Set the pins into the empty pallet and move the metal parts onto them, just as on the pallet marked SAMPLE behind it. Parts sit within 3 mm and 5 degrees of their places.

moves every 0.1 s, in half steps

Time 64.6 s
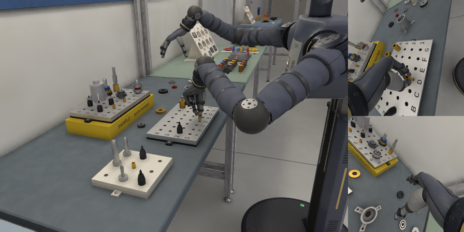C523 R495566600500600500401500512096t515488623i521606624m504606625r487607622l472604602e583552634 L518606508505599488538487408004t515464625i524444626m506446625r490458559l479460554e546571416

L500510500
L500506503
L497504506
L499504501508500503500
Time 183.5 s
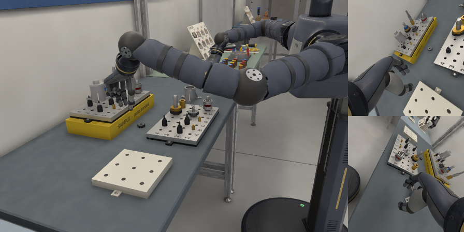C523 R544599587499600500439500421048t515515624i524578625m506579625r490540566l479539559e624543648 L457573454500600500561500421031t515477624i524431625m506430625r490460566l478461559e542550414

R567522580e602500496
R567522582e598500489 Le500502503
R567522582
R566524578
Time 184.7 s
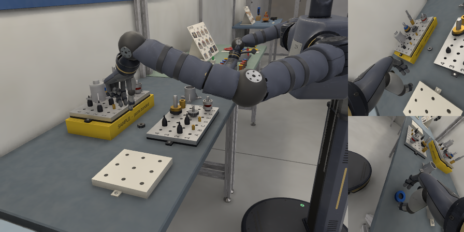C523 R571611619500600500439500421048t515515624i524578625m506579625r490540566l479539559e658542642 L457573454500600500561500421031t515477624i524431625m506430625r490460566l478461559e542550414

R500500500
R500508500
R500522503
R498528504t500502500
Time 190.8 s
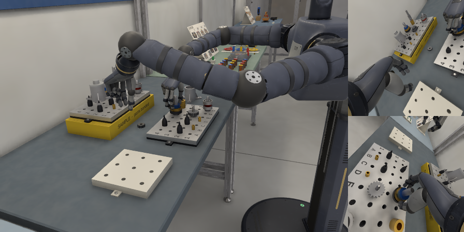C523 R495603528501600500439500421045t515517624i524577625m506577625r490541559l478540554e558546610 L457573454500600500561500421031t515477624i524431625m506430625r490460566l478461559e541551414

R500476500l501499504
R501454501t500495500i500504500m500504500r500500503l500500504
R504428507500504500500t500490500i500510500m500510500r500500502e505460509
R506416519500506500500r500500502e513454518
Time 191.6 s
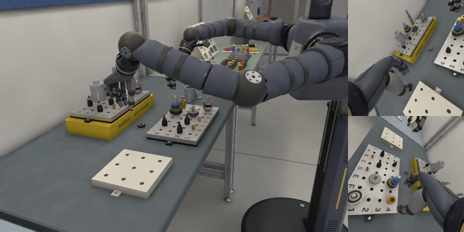C523 R501587548500600500429500429066t515507624i524587625m506587625r490541566l478539559e569537623 L457573454500600500561500421031t515477624i524431625m506430625r490460566l478461559e541551414

R533522602501516499500
R532524598500516500500
R531524599500516500500e577510552
R532524601501516499500e574504543
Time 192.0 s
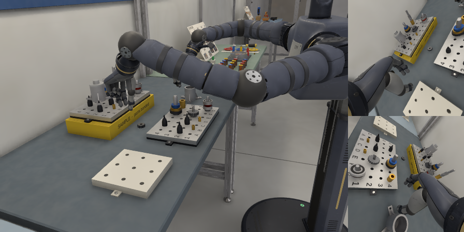C523 R508592570500600500421500439066t515506624i524587625m506587625r490540566l478539559e585540637 L457573454500600500561500421031t515477624i524431625m506430625r490460566l478461559e542551414

R531526596501514499500e570506536
R527528586500514500500
R518530562500510500500
R510526534501506499500
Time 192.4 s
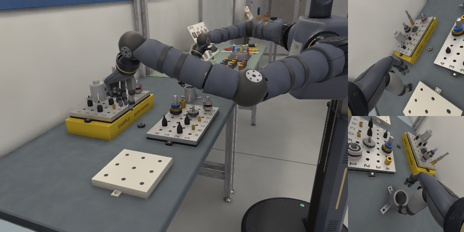C523 R513598587500600500416500446066t515506624i524587625m506587625r490540566l478539559e599542643 L458573454500600500561500421031t515477624i524431625m506430625r490460566l478461559e542550414

R505516514
hold
hold
hold
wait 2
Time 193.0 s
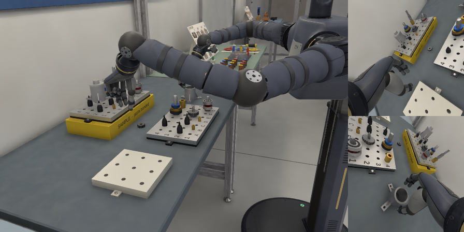C523 R513600588501600500416501446066t515506624i524587625m506587625r490540566l478539559e600543644 L457573454500600500561500421031t515477624i524431625m506430625r490460566l478461559e542550414

R497510500
R497520500
R500526500
R500528500t500503500i500496500m500497500
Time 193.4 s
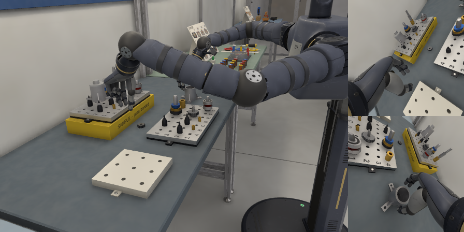C523 R513603588501600500416501446066t515506624i524587625m506587625r490540566l478539559e599544643 L457573454500600500561500421031t515477624i524431625m506430625r490460566l478461559e542550414

R500522500t501509500r500500499
R500514500t500503500i500497500r500499500
hold
Rr500500501
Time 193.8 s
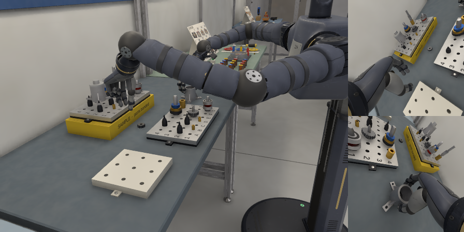C523 R513607588501600500416501446059t515510624i524584625m506584625r490540566l478539559e599545643 L457573454500600500561500421031t515477624i524431625m506430625r490460566l478461559e542550414

Rt500504500i500496500m500496500
Rt500505500i500495500m500495500
Rt500505500i500495500
R500500500t500499500i500499500m500496500
Rm500496500
Rt500501500m500500501
Rt501514499i499494499m500497499r500500498l501500499
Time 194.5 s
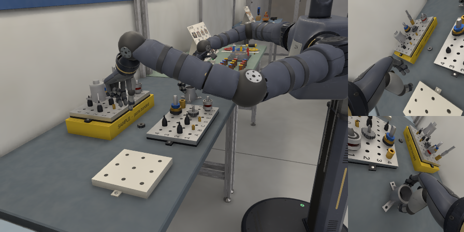C523 R513607588501600500416501446053t515512624i524580625m506579625r490540566l478539559e599545643 L457573454500600500561500421031t515477624i524431625m506430625r490460566l478461559e542550414

Rt502525497i499489499m500492498r500500497l501500497
Rt502530494i499486498m500487496r500500497
Ri499485498r500500497l501500497
Rt502529493i499483497m500485496r500500497
Rr500500497l500500498
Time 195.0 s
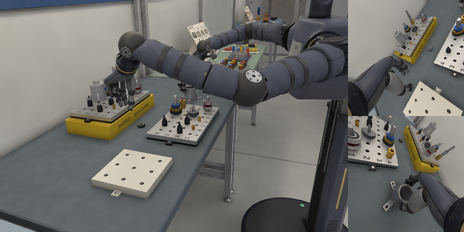C523 R513607588501600500416501446049t515515624i524579625m506579625r490540562l479539555e599545643 L457573454500600500561500421031t515477624i524431625m506430625r490460566l478461559e542550414

Rr500500497l500500498
R501498499
R501484499r500501497l500501498
R500466497500498503500
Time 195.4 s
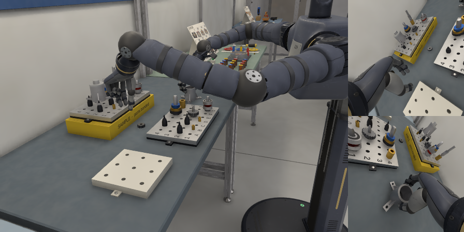C523 R513606588501600500416501446049t515515624i525579625m507578625r490540559l479540553e599545643 L457573454500600500561500421031t515477624i524431625m506430625r490460566l478461559e542551414

R502440485500494503500
R504422466500492500500r499501499l500501499
R507426439500492500500e474472489
R508442417500490500500e460470482
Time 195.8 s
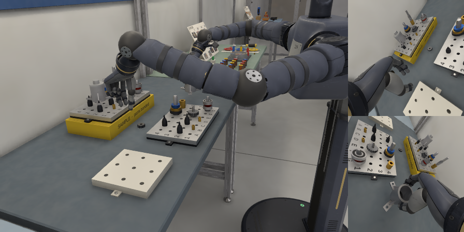C523 R514591580499600500419500442049t515515624i525579625m507578625r490541557l478541552e597540642 L457573454500600500561500421031t515477624i524431625m506430625r490460566l478461559e542550414

R507460404499490499500t503529493r500501499l500501499
R506470400499490499500
R502472398500490500500
R499474398500490500500
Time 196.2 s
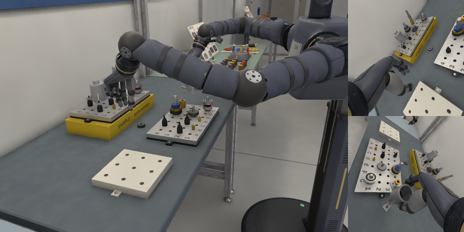C523 R515584559500600500423500436049t515515624i525579625m507578625r490542556l478542551e585536636 L457573454500600500561500421031t515477624i524431625m506430625r490460566l478461559e542551414

R494474398500490500500e430478450
R488474400500490500500e429472440
R482474400499490501500
R476474400499492501500
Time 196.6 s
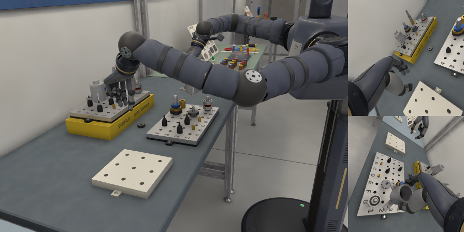C523 R513579536500600500429500430049t515515624i525579625m507578625r490542556l478542551e569532623 L457573454500600500561500421031t515477624i524431625m506430625r490460566l478461559e542551414

R469474404499492501500
R465474405500490500500
R461476406500490500500e449484417
R456478407499490501500e453484410
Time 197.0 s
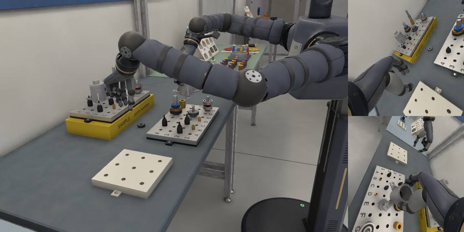C523 R505574515501600500434501425049t515515624i525579625m507578625r490542556l478542551e556529605 L457573454500600500561500421031t515477624i524431625m506430625r490460566l478461559e542550414

R453490410499490501500
R456510416499490501500
R467544440499492501500
R480570466500492503500
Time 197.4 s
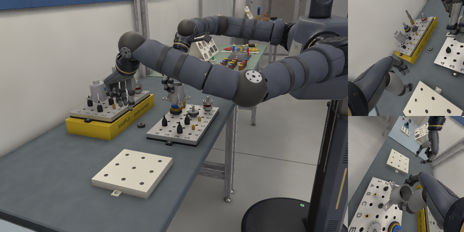C523 R496576497501600500439501420049t515515624i525579625m507578625r490542556l478542551e548532587 L457573453500600500561500421031t515477624i524431625m506430625r490460566l478461559e542551414

R491564490500494503500
R497544500
R501520501499498501500
hold
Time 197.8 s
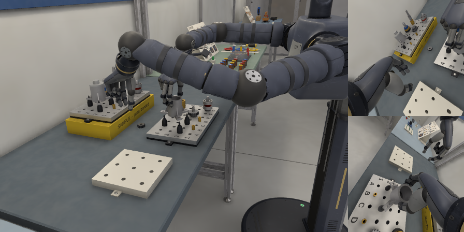C523 R495587495500600500442500418049t515515624i525579625m507578625r490542556l478542551e547538585 L457573454500600500561500421031t515477624i524431625m506430625r490460566l478461559e542551414

R501498501500500500500
Rt504529493i497484497r500501499
hold
hold
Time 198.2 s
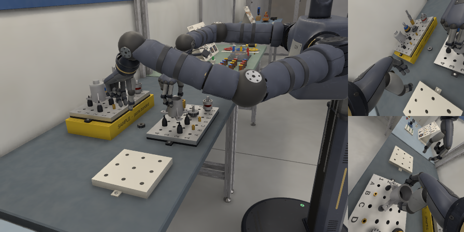C523 R495587495500600500442500418049t516515624i524579625m506578625r490543556l478542551e547538585 L457573454500600500561500421031t515477624i524431625m506430625r490460566l478461559e542551414

R501502501501502499500
R500508503502502496500e500494497
R500510503e499496496
R501508501e499504499
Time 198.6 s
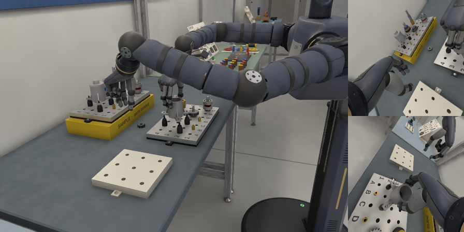C523 R495589496502600501441502419049t517515624i523579625m506578625r490543556l478542551e547538585 L457573454500600500561500421031t515477624i524431625m506430625r490460566l478461559e542551414

R500508500500502500500t501530493m500487497
R500510500
hold
hold
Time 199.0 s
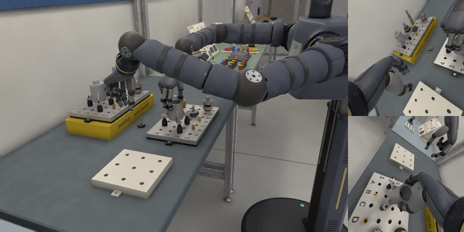C523 R495591496502600501441502419049t516515624i523579625m506578625r490543556l478542551e547539585 L457573454500600500561500421031t515477624i524431625m506430625r490460566l478461559e542551414

hold
R501506501
R501514501t501522496i499488499m500489498
R501514501t500508499i500496500m500496499
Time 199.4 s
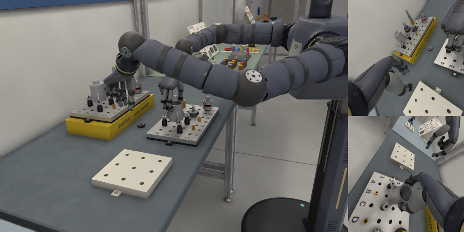C523 R495592496502600501441502419049t515515624i523579625m506578625r490543556l478542551e547540585 L457573454500600500561500421031t515477624i524431625m506430625r490460566l478461559e542551414

R500508500t500499500i500501500m500501500
Rt500498500i500502500m500502500
Rt500498500i499503500m500503500
Rt500497500i499504500m500504500
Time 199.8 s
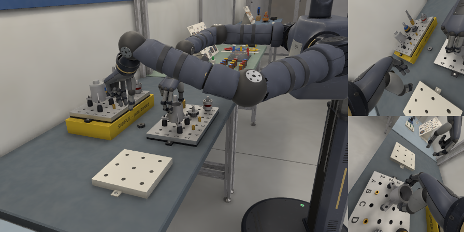C523 R495593496502600501441502419054t515512624i524582625m506581625r490543556l478542551e547540585 L457573454500600500561500421031t515477624i524431625m506430625r490460566l478461559e542550414

Rt500492500i500507500m500507500r500498504l500498504
Rt500494500i500504500m500505500r500499503l500499503
Rt500497500r500498507l501498506
R501490501r500499504l500500503
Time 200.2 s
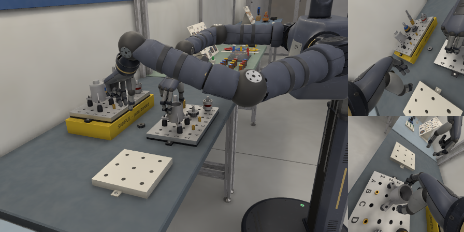C523 R495594496502600501441502419066t515506625i523587625m507587625r490541559l478541554e547540585 L457573454500600500561500421031t515477624i524431625m506430625r490460566l478461559e542551414

R500470500t500501500l500500503
R502452511t500507500i501494500m500493500r500500504l501499503
R509446543500502500500t500512500i501488500m500488500
R513456577500504500500t500511500i500488500m500488500e524472568
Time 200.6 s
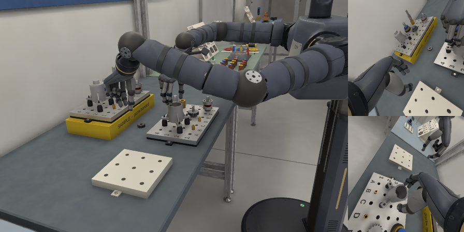C523 R495586498502600501441502420059t515510625i524584625m507583625r490540564l479539558e548536589 L457573453500600500561500421031t515477624i524431625m506430625r490460566l478461559e542551414

R517482598499506499500t500509500i500495500m500495500e533486584
R518504606499506499500t500503500i500496500m500496500e538504587
R519514607500504500500t500503500i500497500e545514589
R518516606500504500500t500503499i500496499m500497499e550510582
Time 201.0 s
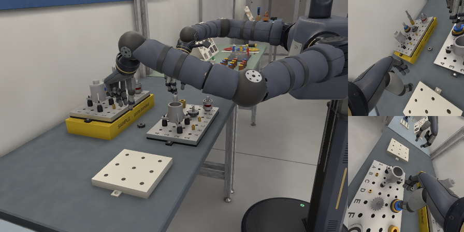C523 R499584522501600500437501422038t515520625i524573625m506573625r490540566l479539559e557536608 L457573454500600500561500421031t515477624i524431625m506430625r490460566l478461559e542550414

R518516606500506500500t500501500i500499500m500499500
R519516607501506499500
R517516608501504499500
R516516607500504500500
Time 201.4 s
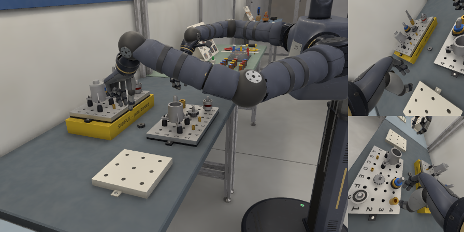C523 R503587546501600500434501425036t515521625i524572625m506572625r490540566l479539559e570539625 L457573454500600500561500421031t515477624i524431625m506430625r490460566l478461559e541551414

R518516606500506500500t500501500e568506557
R518514606
R518514606501504499500
R518516606501506499500
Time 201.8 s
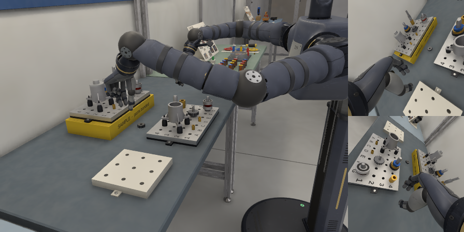C523 R506590567501600500432501427036t515521625i524572625m506572625r490540566l479539559e585542636 L457573454500600500561500421031t515477624i524431625m506430625r490460566l478461559e541551414

R519516607500506500500
R518514606500506500500e561506528
R518516606500506500500e556502522
R516516607500504500500e553502520
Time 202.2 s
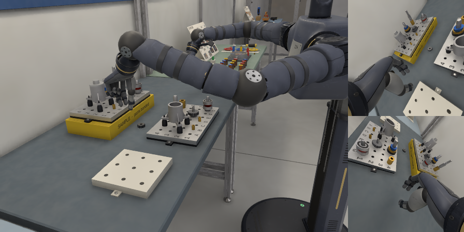C523 R510594594501600500428500431036t515521625i524572625m506572625r490540566l479539559e599543643 L457573454500600500561500421031t515477624i524431625m506430625r490460566l478461559e542550414

R518516606500504500500
R518516606500506500500
R519516607501506499500
R519516607501506499500
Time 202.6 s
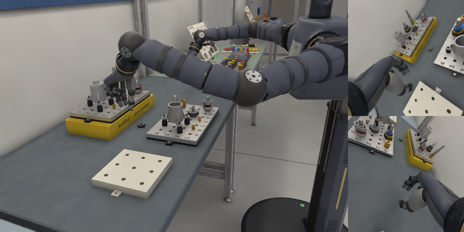C523 R514598617501600500425500433036t515521625i524572625m506572625r490540566l479539559e608545646 L457573454500600500561500421031t515477624i524431625m506430625r490460566l478461559e542551414

R518514606501506501500
R516514607501504501500
R518516606500504500500
R516518604500506500500e500500500
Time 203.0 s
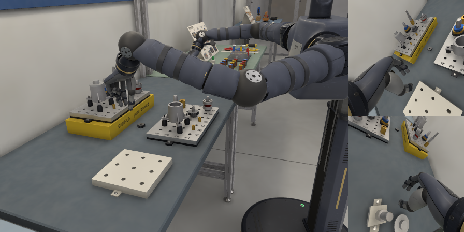C523 R518601641500600500423500436036t515521625i524572625m506572625r490540566l479539559e612546647 L457573454500600500561500421031t515477624i524431625m506430625r490460566l478461559e542551414

R516522601500506500500e490500498
R513522586501504501500
R510526556
R506522530501502499500
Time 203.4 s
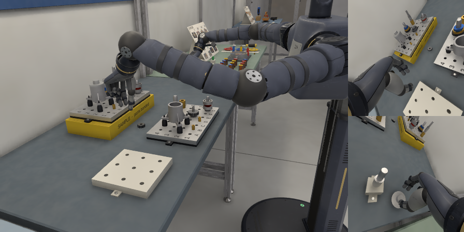C523 R521606659500600500421499439036t515521625i524572625m506572625r490540566l479539559e609547646 L457573454500600500561500421031t515477624i524431625m506430625r490460566l478461559e542551414

R502512511
hold
hold
hold
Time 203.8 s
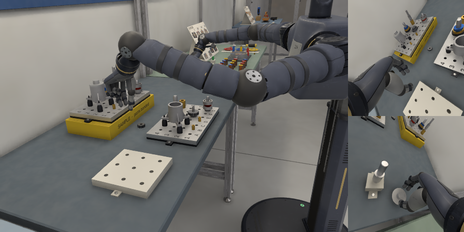C523 R521608661500600500421500439036t515521625i524572625m506572625r490540566l479539559e609548646 L457573454500600500561500421031t515477624i524431625m506430625r490460566l478461559e542551414

R499514501
R497530500t500503500i500496500m500497500
R497530500t500507499m500497499r500500499
R499522501t500503500m500498500r499500500
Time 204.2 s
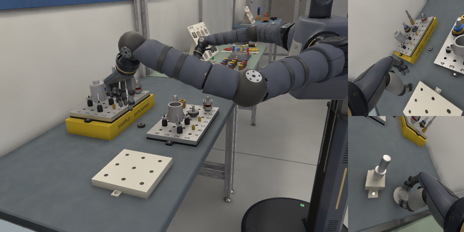C523 R521612661500600500421500439032t515523625i524570625m506570625r490540566l479539559e607549645 L457573454500600500561500421031t515477624i524431625m506430625r490460566l478461559e542550414

Rt500508498i499496499m500496499r500500499
R500502497t500499500i499500500m500500501r500500501
Rt500502500i500496500m500497500
Rt500496501m500496501
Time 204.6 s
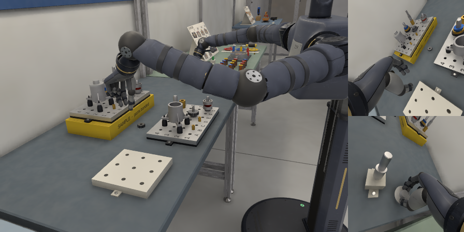C523 R521614661500600500421500439025t515527624i523567625m506568625r490540566l479539559e607550645 L457573454500600500561500421031t515477624i524431625m506430625r490460566l478461559e542550414

Ri501496500m500495500
Ri500495500m500495500
R501502501t500499500i500495500m500495500
Ri500495500m500495500
